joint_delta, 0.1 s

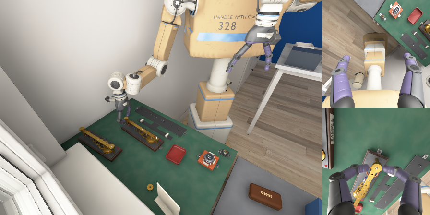R joints 1 15 33 89 58 -105 108, 213 -555 888, 0 0 -100, -95 32 0, 29, tips 0 -24 130, 0 22 130. L joints 118 -14 -93 91 -79 27 -73, 283 -29 1190, 0 0 -100, 0 -100 0, 126, tips 0 75 146, 0 -74 147. Torso joints 671. Base. Camera 800 -383 1448, -77 2 -64, 5 100 -2

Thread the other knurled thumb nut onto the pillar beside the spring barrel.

R498500500502500499500501t500500500i500502500 L500500500500500500500500 B500500500
